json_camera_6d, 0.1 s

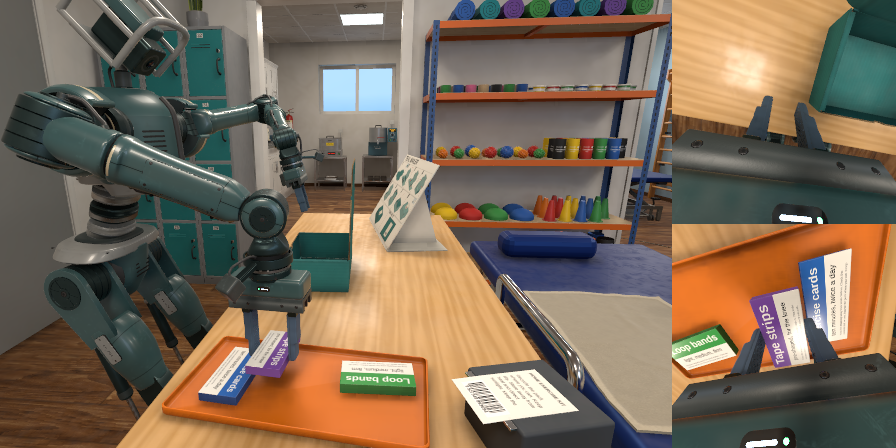R -94 187 591, 2 97 25, -98 -4 20, 51. L -96 -54 1199, 26 94 22, -8 25 -97, 30. Base. Camera 386, -1 -97 -25
{"right": {"position": [-0.094, 0.187, 0.591], "rotation": [-0.203, 0.246, -0.948, -0.979, -0.036, 0.201], "gripper": 0.051}, "left": {"position": [-0.096, -0.054, 1.199], "rotation": [0.961, -0.235, -0.144, -0.085, 0.246, -0.966], "gripper": 0.030}, "base": [0.000, 0.000, 0.000]}

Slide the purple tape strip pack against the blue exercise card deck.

{"right": {"position": [-0.128, 0.186, 0.593], "rotation": [-0.204, 0.247, -0.947, -0.979, -0.040, 0.201], "gripper": 0.049}, "left": {"position": [-0.095, -0.054, 1.199], "rotation": [0.961, -0.234, -0.144, -0.085, 0.246, -0.966], "gripper": 0.030}, "base": [0.000, 0.000, 0.000]}
